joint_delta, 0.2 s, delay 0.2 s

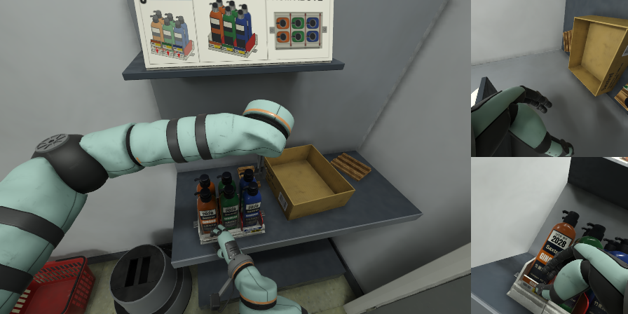R joints -5 16 -48 123 -30 -51 79, 357 -10 894, 53 37 -77, 83 0 56, 17, tips 13 25 104, 18 54 105, 4 54 105. L joints 96 14 -65 94 61 -94 38, 487 -162 1171, 76 22 -61, -29 96 -2, 63, tips 13 -2 105, 17 -78 105, 3 -77 105. Torso joints 302. Base. Head -11 38. Camera 112 -17 1438, 73 -15 -67, -19 -98 1

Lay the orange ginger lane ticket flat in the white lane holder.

R503499504486494512505500t500500500i500500500m500500500 L500500500500500500500501t500500500i500500500m500499500 B500500500
